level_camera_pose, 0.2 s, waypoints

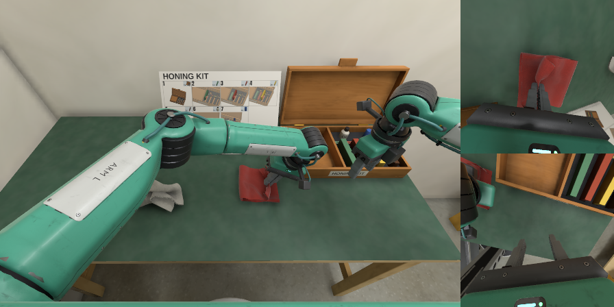R 348 459 346, 0 100 -1, 90 0 43, 50. L 128 608 408, -42 91 2, -91 -42 6, 3. Base. Head 0 48. Camera 1433, 0 75 66, 100 0 0
R587615336500600499590500543050 L532652352458591502409458506003 B500500500 E500500

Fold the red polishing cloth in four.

R587615337 L533652352460592502409460506018
